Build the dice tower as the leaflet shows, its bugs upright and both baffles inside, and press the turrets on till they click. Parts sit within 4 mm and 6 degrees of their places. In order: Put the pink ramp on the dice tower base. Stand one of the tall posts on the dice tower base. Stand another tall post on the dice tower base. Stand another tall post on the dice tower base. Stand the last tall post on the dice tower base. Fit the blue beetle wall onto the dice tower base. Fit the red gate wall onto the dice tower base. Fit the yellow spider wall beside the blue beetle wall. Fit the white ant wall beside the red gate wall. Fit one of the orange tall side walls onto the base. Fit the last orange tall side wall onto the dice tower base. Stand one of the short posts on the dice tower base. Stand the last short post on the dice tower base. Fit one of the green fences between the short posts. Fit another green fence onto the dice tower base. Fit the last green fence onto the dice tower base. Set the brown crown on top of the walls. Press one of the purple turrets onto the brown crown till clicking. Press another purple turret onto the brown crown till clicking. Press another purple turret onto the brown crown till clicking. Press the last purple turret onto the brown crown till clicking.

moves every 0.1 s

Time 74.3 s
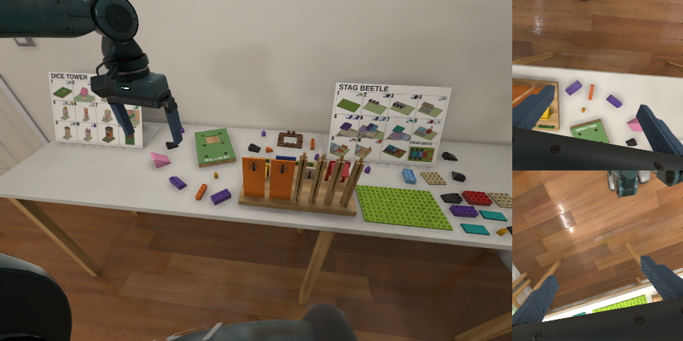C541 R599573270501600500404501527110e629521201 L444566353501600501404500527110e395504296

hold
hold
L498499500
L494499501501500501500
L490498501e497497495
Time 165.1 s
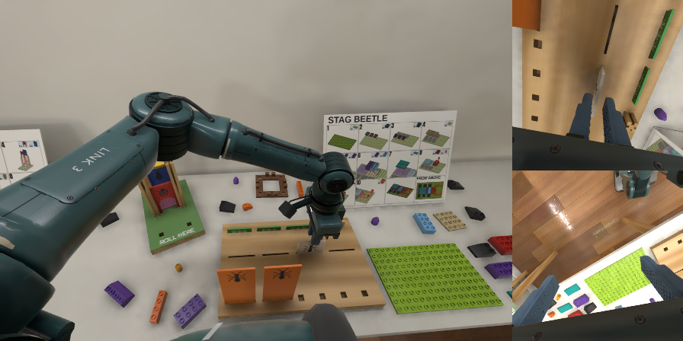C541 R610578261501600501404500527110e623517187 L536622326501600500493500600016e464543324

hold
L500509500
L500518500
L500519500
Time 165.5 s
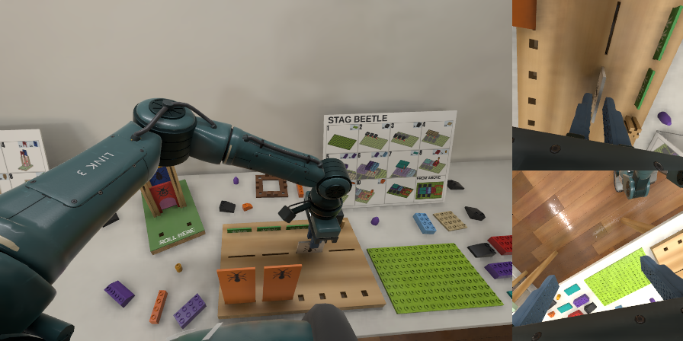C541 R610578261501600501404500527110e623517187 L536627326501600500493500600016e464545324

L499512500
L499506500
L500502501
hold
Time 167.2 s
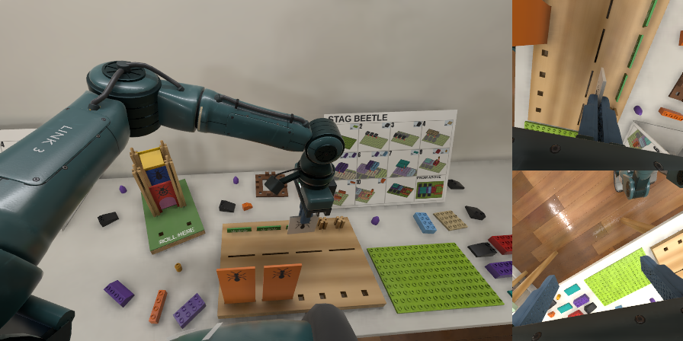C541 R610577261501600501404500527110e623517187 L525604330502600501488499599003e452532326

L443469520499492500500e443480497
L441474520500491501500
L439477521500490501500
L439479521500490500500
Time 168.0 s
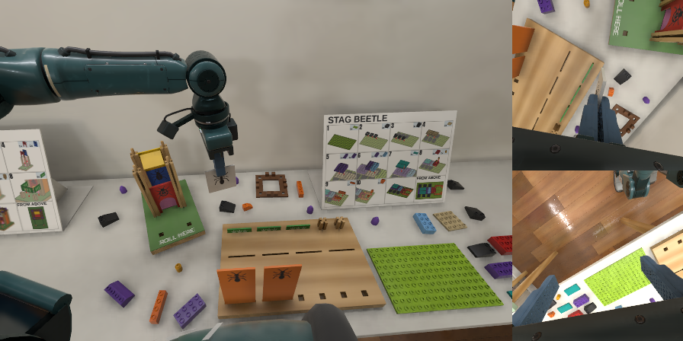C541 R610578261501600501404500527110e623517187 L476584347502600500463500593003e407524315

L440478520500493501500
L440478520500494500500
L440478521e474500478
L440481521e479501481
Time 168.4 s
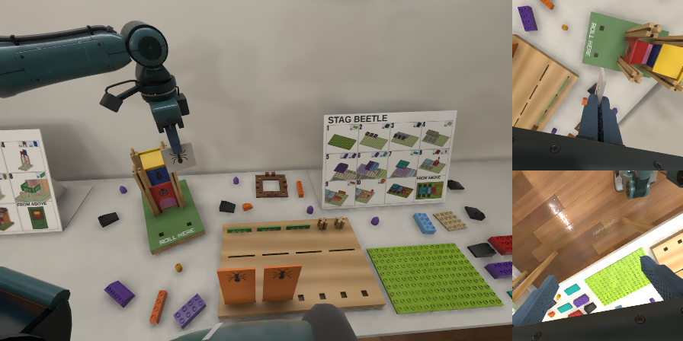C541 R610578261501600501404500527110e623517187 L451574355502600501456500590003e394525305

L444486519500499501500e484500484
L458495514e489503489
L473503509
L488505504
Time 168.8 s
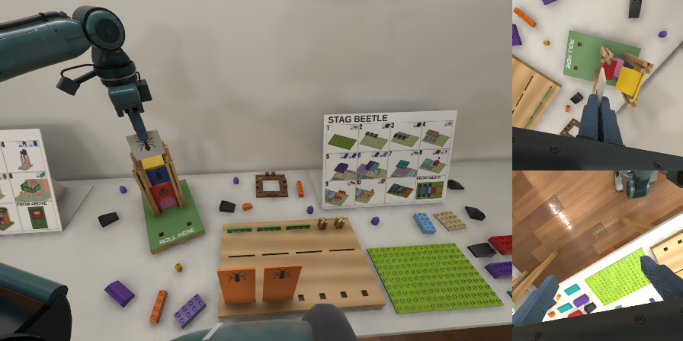C541 R610577261501600501404500527110e623517187 L433571361502600501455500589003e389526300

hold
hold
hold
L500500501
hold
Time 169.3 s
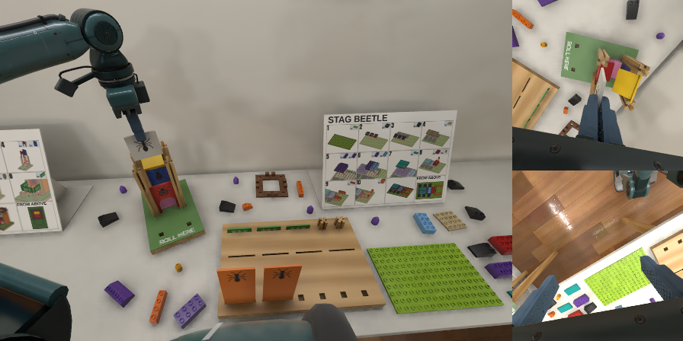C541 R610577261501600501404500527110e623517187 L432572362501600501455500589003e389526300

hold
hold
L500506500
L500512500
L500516500
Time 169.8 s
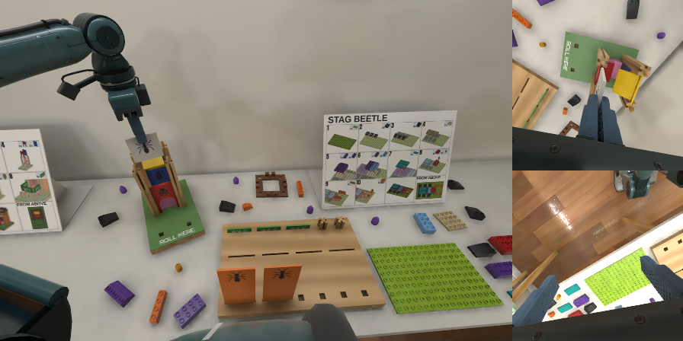C541 R610577261501600501404500527110e623517187 L432574362501600501455500589003e389527300

L500516500
L500515500
L500512500
L500507500
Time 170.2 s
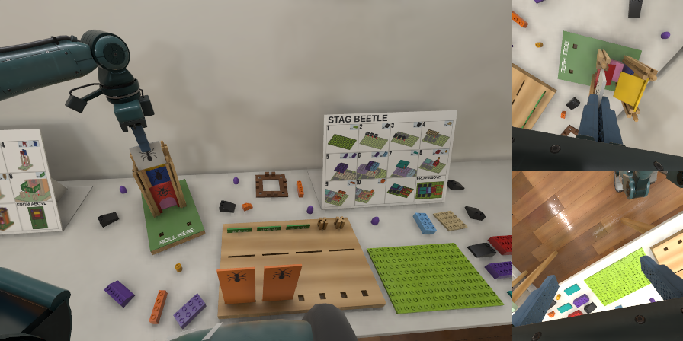C541 R610577261501600501404500527110e623517187 L432580362502600501455500589003e388529300

L500503500
hold
hold
L500513500
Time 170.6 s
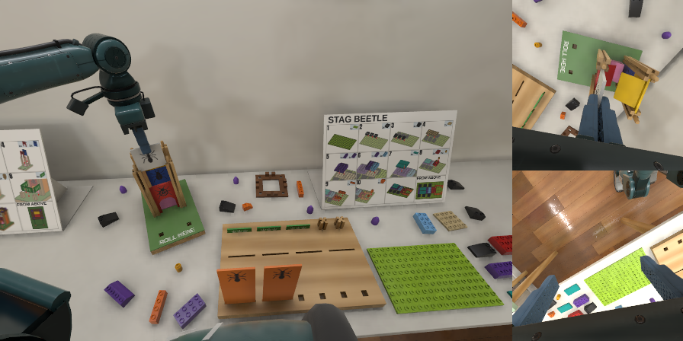C541 R610577261501600501404500527110e623517187 L432581362502600501455500589003e388529300

L500527500
L500535500
L500533500e500506501
L500524500
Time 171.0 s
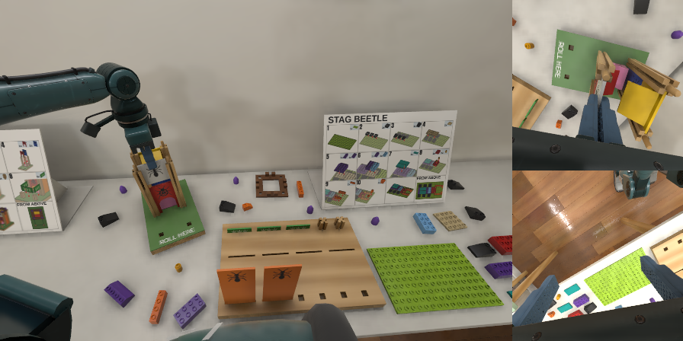C541 R610577261501600501404500527110e623517187 L432595362501600501455500589003e388532301

L500513500501500500513
L500505500
hold
hold
hold
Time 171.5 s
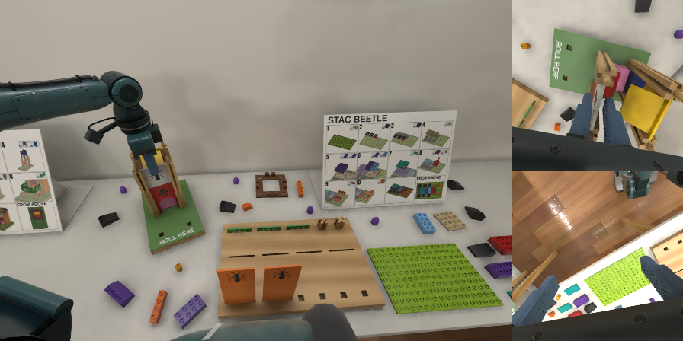C541 R610578261501600501404500527110e623517187 L432597362501600501455499589016e388533301

hold
L500491500
L501481499
L508470491500501500500
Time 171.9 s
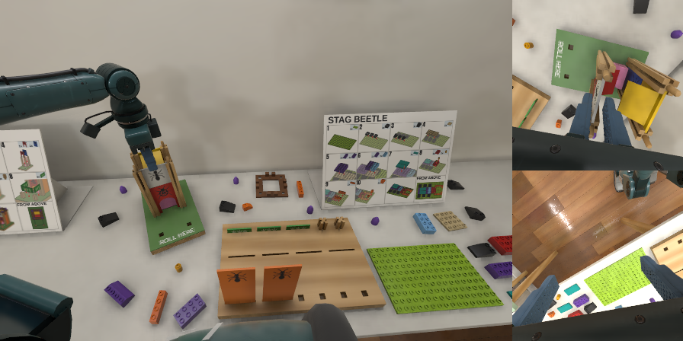C541 R610578261501600501404500527110e623517187 L433592362501600502455499589016e388532300

L517466481500503500500
L529474468500506500500
L538488458499509500500e498494497
L542500453499511500500e502494501
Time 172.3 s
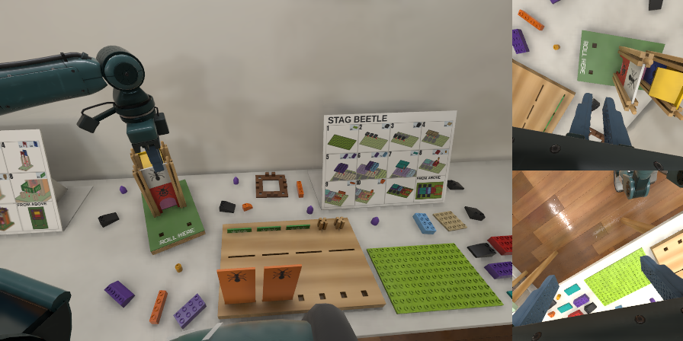C541 R610578261501600501404500527110e623517187 L445583347501600502464499593016e387530299

L543506452499512500500
L543508451499513500500
L543507451499514500500
L544507451499513500500
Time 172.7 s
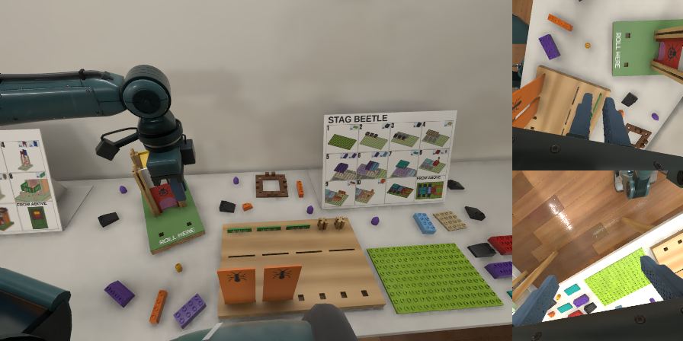C541 R610577261501600501404501527110e623517187 L461586330501600501480499598016e390528302

L544507451500511500500e527490523
L544506451500509500500e534488526
L543506451499507499500e542489527
L542509453e548490527
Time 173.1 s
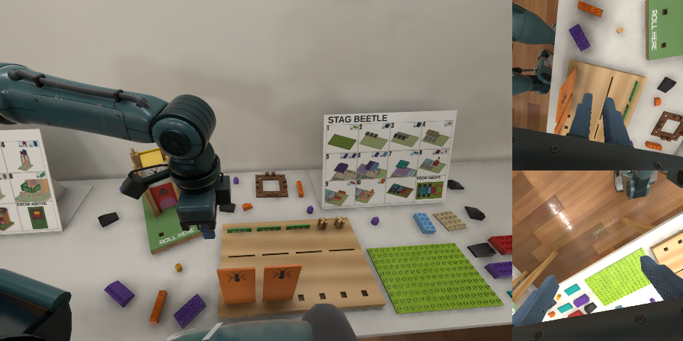C541 R610578261501600501404501527110e623517187 L481589307500600501494499600016e404524313

L538512457e552494525
L528515469
L517515482
L507510493
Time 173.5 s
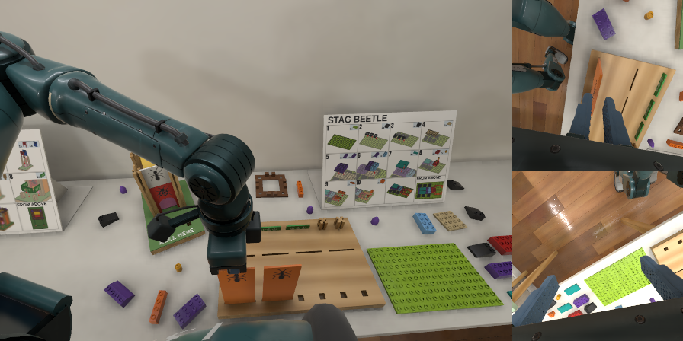C541 R610578261501600501404501527110e623517187 L491594296501600501494499600016e421523321

hold
L501500500500500500500
hold
L500500500
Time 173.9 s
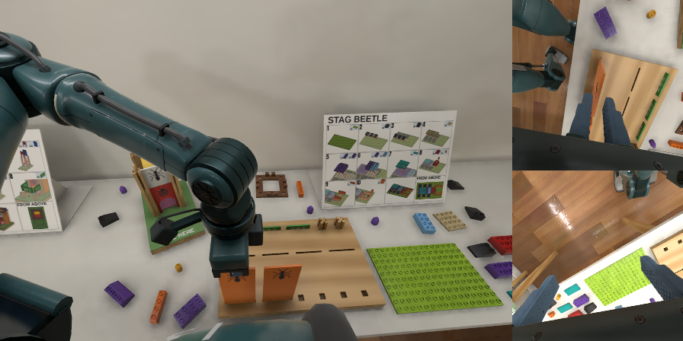C541 R610578261501600501404500527110e623517187 L491595296501600501494499600016e422523321

hold
hold
hold
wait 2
L499510500
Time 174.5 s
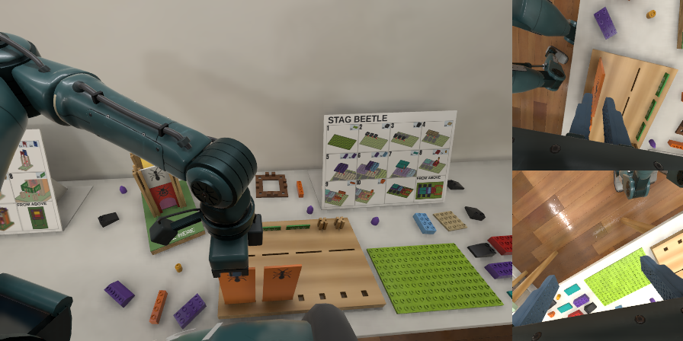C541 R610578261501600501404500527110e623517187 L491595296501600501494499600016e422523321

L499519500
L500519500
L501512500
L500506500
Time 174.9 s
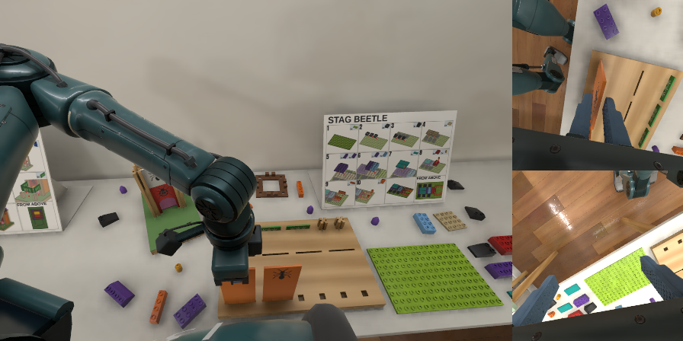C541 R610578261501600501404500527110e623517187 L491602296501600500494500600016e423527322

hold
hold
L500500500500500500484
hold
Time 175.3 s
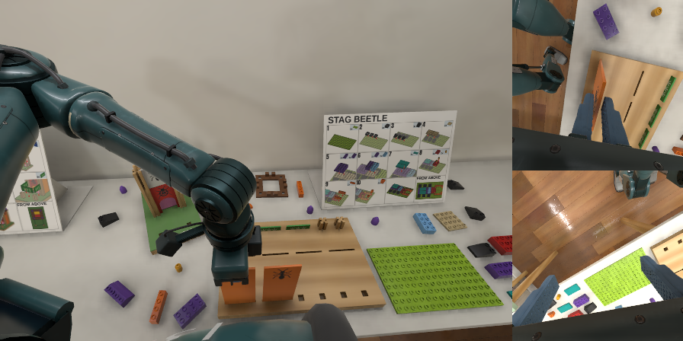C541 R610578261501600501404500527110e623517187 L491602296501600501494499600008e423528322

hold
hold
hold
hold
L500490500
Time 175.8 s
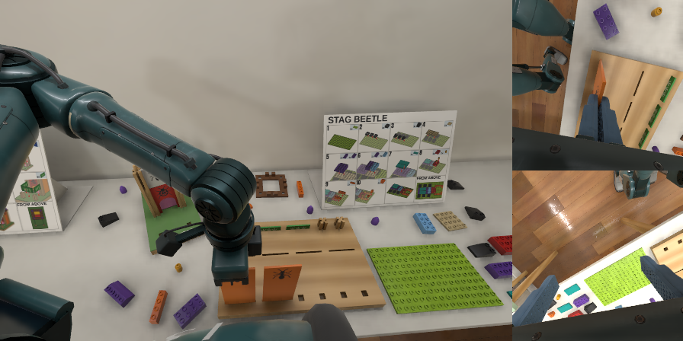C541 R610578261501600501404500527110e623517187 L491602296501600501494499600003e423528322

L500478501500499500500
L499461503500493500500
L496448507500486500500e484471487
L488443517500478500500e473472481
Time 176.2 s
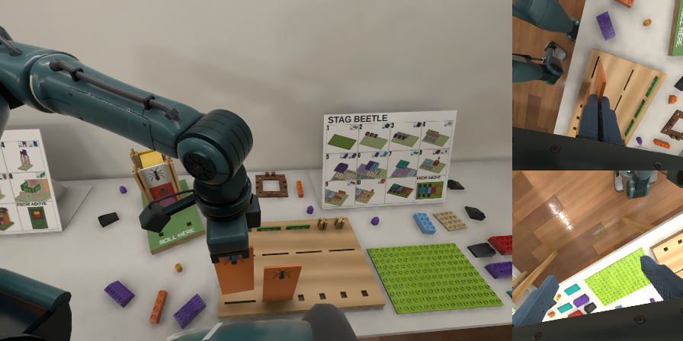C541 R610578261501600501404500527110e623517187 L489584298501600501480499598003e419520319

L481446527500473500500e466480478
L475454537499469500500e464489477
L471460544499466500500
L469467546500464501500
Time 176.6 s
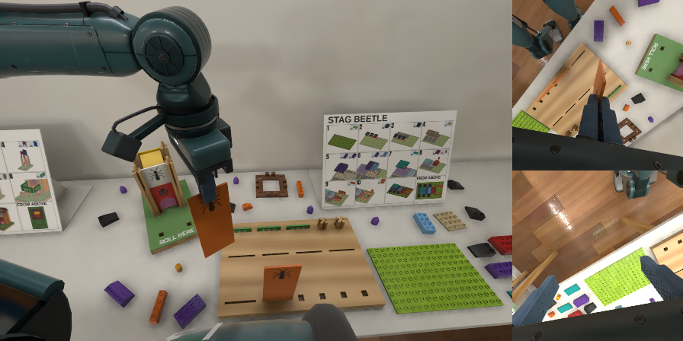C541 R610578261501600501404500527110e623517187 L479565313502600500439501579003e404514310

L469471546501464501500
L469475546500465501500
L468476547500465500500
L468476547501464500500e493496492
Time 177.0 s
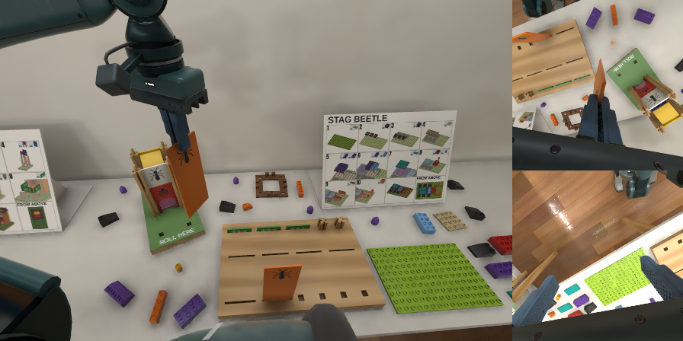C541 R610578261501600501404500527110e623517187 L467556330501600500411501546003e397515305

L468476547501464501500e498493495
L467477549500464501500e502494499
L466478551500465501500e506493502
L465478552501467501500e511491505
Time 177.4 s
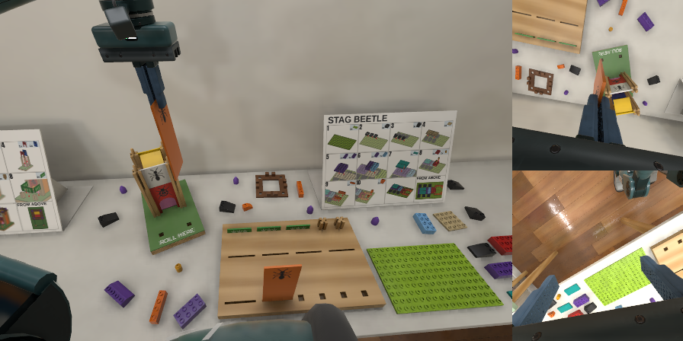C541 R610578261501600501404500527110e623517187 L452545352502600500400502491003e398512304

L465480553501469501500e515491507
L465489552501473501500
L467499549501478501500
L477510534501487501500
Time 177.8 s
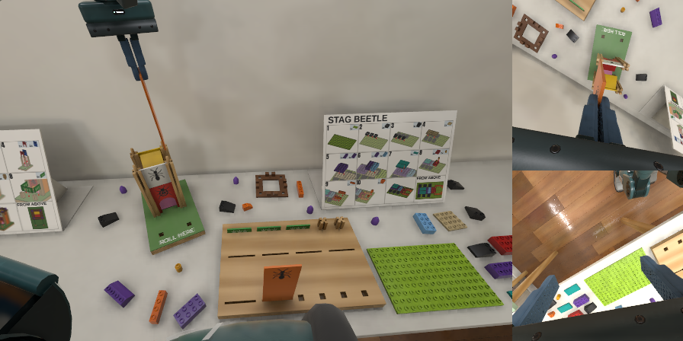C541 R610578261501600501404500527110e623517187 L438541372502600500410502456003e405510308

L488516518
L496513506501499501500
hold
hold
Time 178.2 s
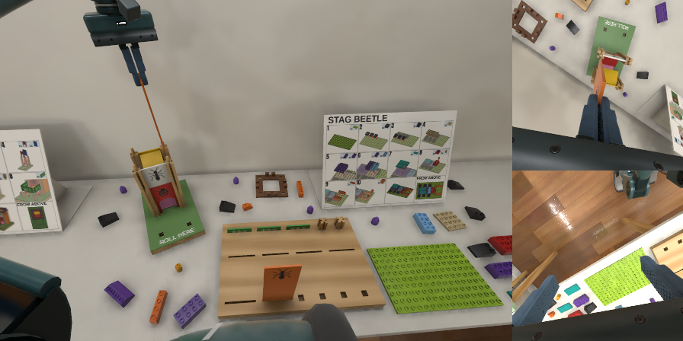C541 R610578261501600501404500527110e623517187 L437545375501600501411502455003e405512309

hold
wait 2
L500506500
L500512500
L500516500
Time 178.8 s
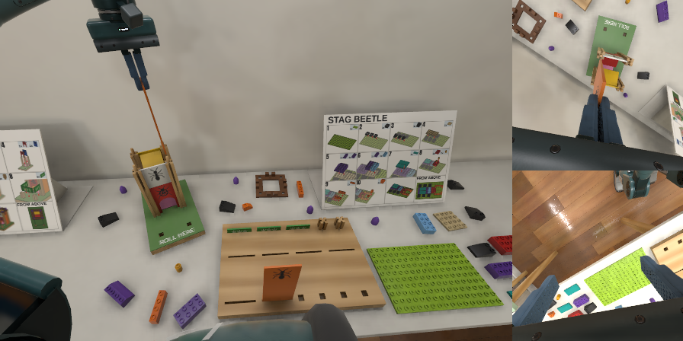C541 R610578261501600501404500527110e623517187 L437548375501600501411502455003e404513309

L500516500
L500515500
L500512500
L500507500
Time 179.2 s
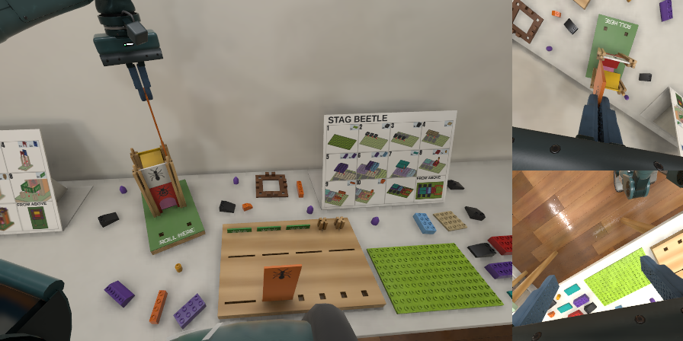C541 R610578261501600501404500527110e623517187 L437554375501600501411501455003e403515309

hold
L500500500
hold
L500503500
L500520500e496504499
L500539500e493511499
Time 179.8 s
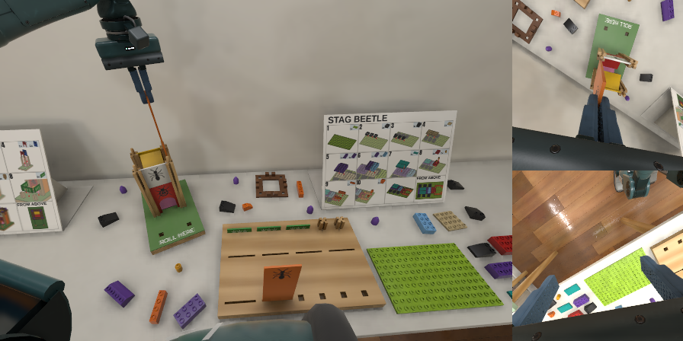C541 R610578261501600501404500527110e623517187 L437557375501600501411502455003e402517309

L500550500e492515499
L500551500e494518502
L500549500
L500549500
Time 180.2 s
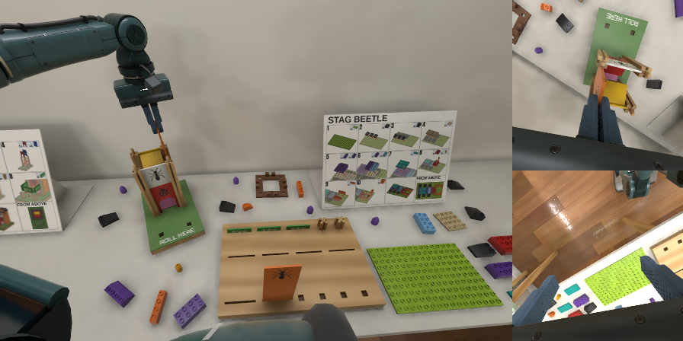C541 R610578261501600501404500527110e623517187 L437575375501600501411501454003e399524309

L500550500
L500547500
L501533499
L500517500500500500513
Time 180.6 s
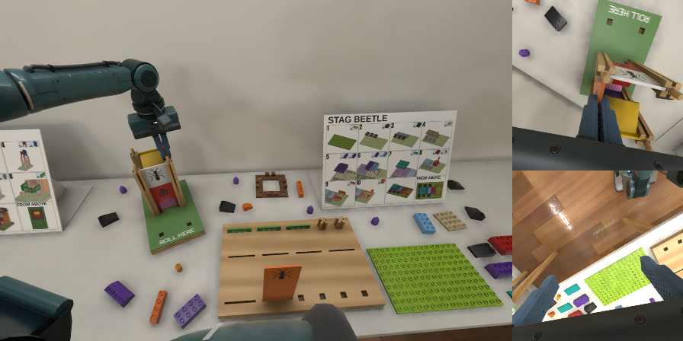C541 R610578261501600501404500527110e623517187 L437595375501600501411501454003e399531310

L500505500
hold
hold
hold
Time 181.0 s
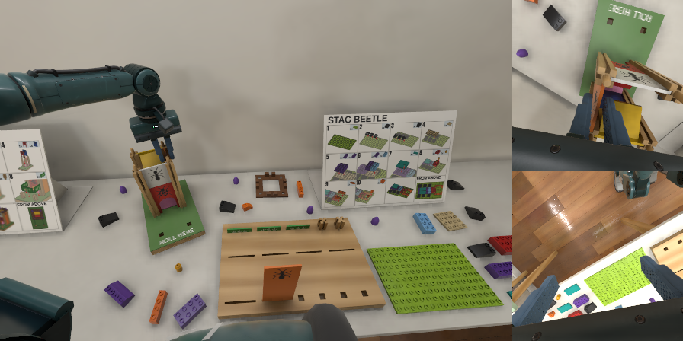C541 R610578261501600501404500527110e623517187 L437597375501600501411501454016e399531311

hold
L500489500e501493500
L501477500500503500500e500488498
L503463497500515500500
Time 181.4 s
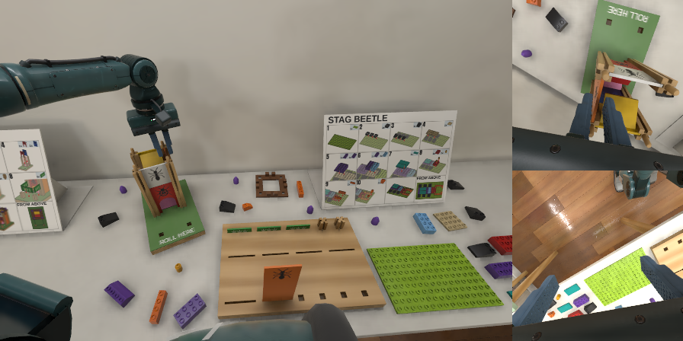C541 R610578261501600501404500527110e623517187 L437591375501600501409501458016e399529310

L506457494500528500500
L510457490500535500500
L514462486500537500500
L517467482500537500500e499488496
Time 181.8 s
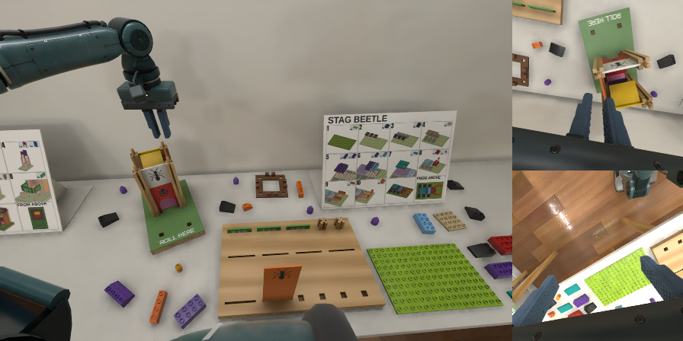C541 R610578261501600501404500527110e623517187 L442574370502600501400501506016e398524308

L518471481500538500500e500487496
L519476480500538501500
L520480479500537501500
L521483479500537500500
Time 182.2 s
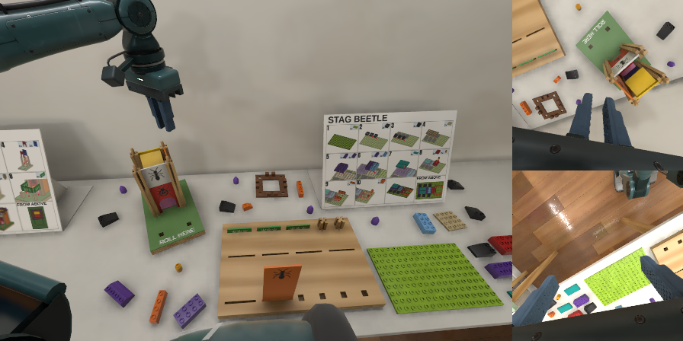C541 R610577261501600501404500527110e623517187 L450564361501600501418500557016e398520307

L521484479499537500500
L521486479499537500500
L521488479500537500500e503493500
L520490479500537500500e503493500
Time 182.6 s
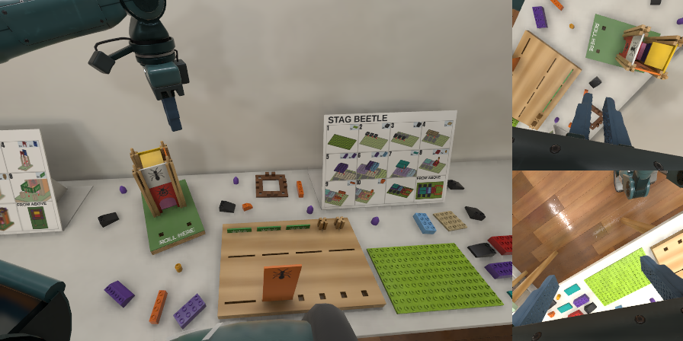C541 R610578261501600501404500527110e623517187 L458559353501600501459499591016e399518307

L520491478499537500500e505495502
L520492478499537500500e506497503
L521493479500537500500e506496503
L521495479500537500500
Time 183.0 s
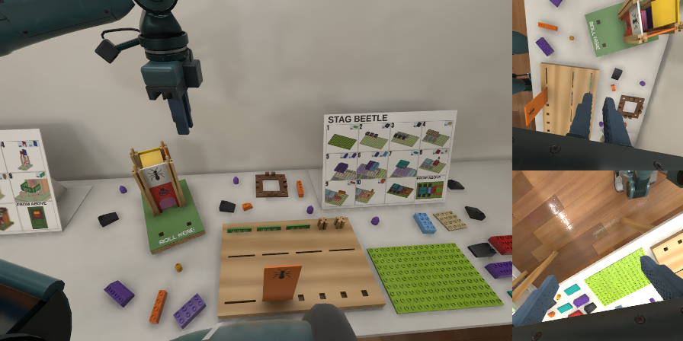C541 R610577261501600501404500527110e623517187 L467555344501600501511499599016e401516308

L521497479500538500500
L520499479500538500500
L520500479500537500500
L521501478499537500500e510497506
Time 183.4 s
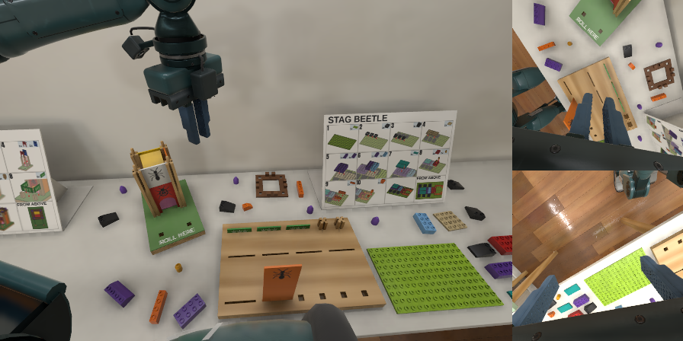C541 R610578261501600501404500527110e623517187 L474555336501600501555499583016e405516311

L521502479499537500500e511496506
L520504479500537500500e511499506
L520506479500537500500e512503508
L521507479500537500500e514503509
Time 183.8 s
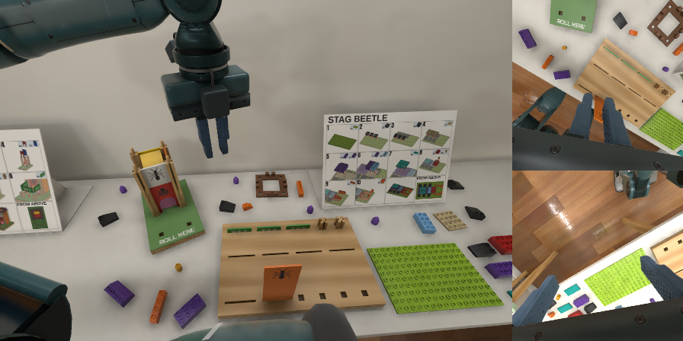C541 R610577261501600501404500527110e623517187 L484557326500600501593499537016e410515313

L521508479500537500500e514500508
L520511478500537500500
L520512478499537500500
L520513479499537500500
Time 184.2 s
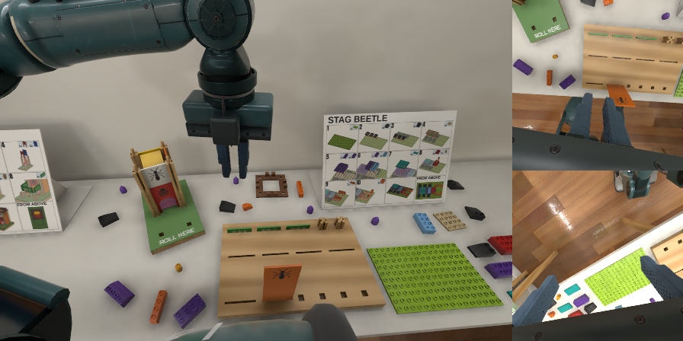C541 R610578261501600501404500527110e623517187 L491561318500600501600500491016e417516317

L521514480500537499500
L521516479500537499500e521506509
L521518479500537500500e523506509
L520520479500537500500e525509509
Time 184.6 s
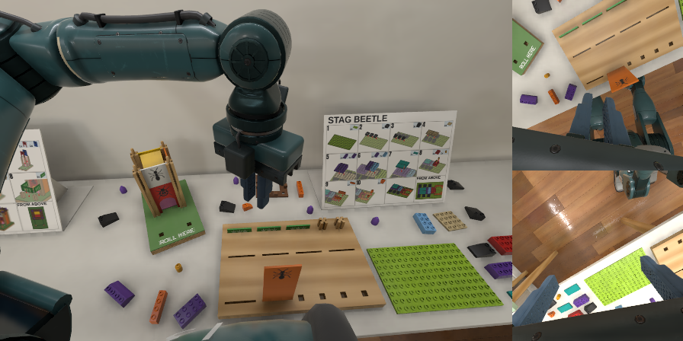C541 R610578261501600501404501527110e623517187 L501569308500600501577500436016e426519321

L521523479500537500500e526512509
L520527479500537500500e527514508
L519532480500537500500e525518508
L516537483500536499500e523522506
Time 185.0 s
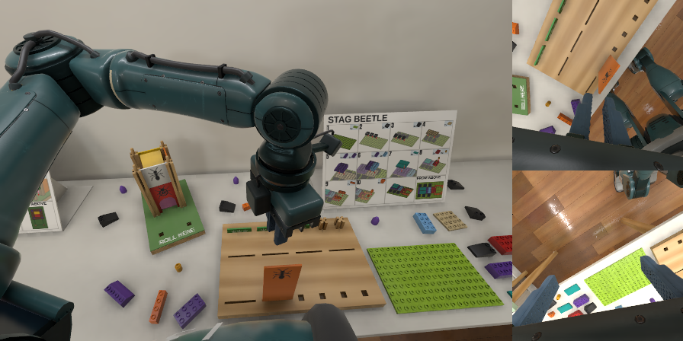C541 R610577261501600501404500527110e623517187 L509580300500600501533501406016e437525325

L513541487500534499500e519524505
L507537492500522500500
L503528496500510500500
L501515499
